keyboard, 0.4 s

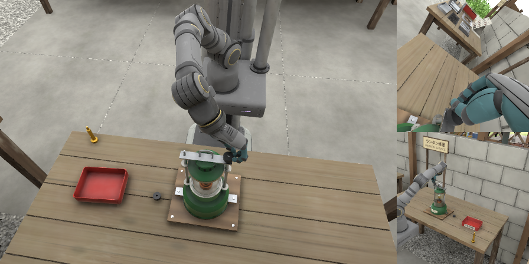R 74 571 356, -1 100 0, 89 1 -46, 0, tips 24 40 99, 17 48 103, 4 51 104. Base. Camera 868, -2 80 60, 100 2 0

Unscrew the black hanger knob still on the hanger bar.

> r1 q13 z7 thumb -3 -15 5 index 1 11 4 middle 0 7 3
